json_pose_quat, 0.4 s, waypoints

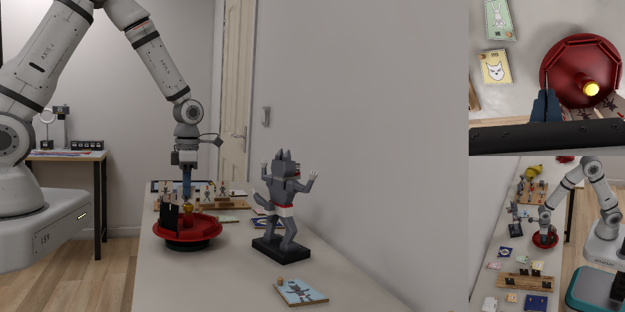R 423 215 123, 0 0 -100, 26 -97 0, 2. Camera 579 -691 351, -3 99 -13, 100 3 5
{"arm": {"position": [0.423, 0.215, 0.123], "rotation": [0.001, -0.992, -0.130, -0.002], "gripper": 0.002}}

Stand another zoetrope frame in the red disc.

{"arm": {"position": [0.423, 0.215, 0.113], "rotation": [0.001, -0.991, -0.130, -0.002], "gripper": 0.000}}
